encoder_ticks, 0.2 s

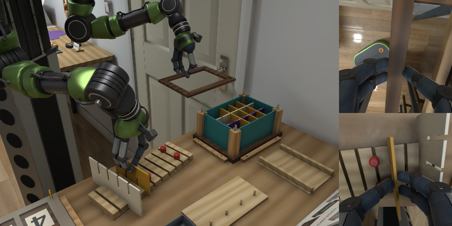R joints 12 -15 113 31 -90 105, 377 -243 77, -6 -12 -99, -41 -90 13, 3, tips 0 -10 145, 12 10 147, -12 10 146. L joints 11 -17 125 28 -79 135, 396 228 143, 0 0 -100, 81 -58 0, 17, tips 0 18 145, 12 -16 146, -12 -16 146. Torso joints 845. Base. Camera 658 -795 566, -26 83 -49, 96 29 -2
2182,1880,3336,2405,1020,3247,3,0,-10,145,12,10,147,-12,10,146,2169,1850,3472,2369,1148,3589,17,0,18,145,12,-16,146,-12,-16,146,845,0,0,2048

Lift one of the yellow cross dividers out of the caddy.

2187,1889,3329,2414,977,3181,4,0,-10,145,12,10,146,-12,11,146,2169,1850,3473,2370,1148,3589,2,0,-4,136,12,2,139,-12,1,138,845,0,0,2048
